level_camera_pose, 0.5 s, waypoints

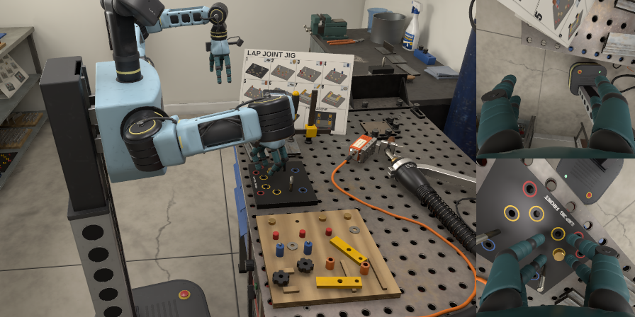R 87 727 1117, -5 100 -6, -77 0 64, 30, tips 19 -23 131, 19 23 131, -19 23 131, -19 -23 131. L -74 570 1526, 0 100 0, 27 0 -96, 112, tips 19 66 131, 19 -66 131, -19 -66 131, -19 66 131. Base. Camera 777, -1 53 85, 100 1 0
R522682529495600494423500564030t500500500i500500500m500500500r500500500 L481643631500600500527500404112t500500500i500500500m500500500r500500500 B500500500

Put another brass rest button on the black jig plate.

R518673481492600496458500591030r500499500
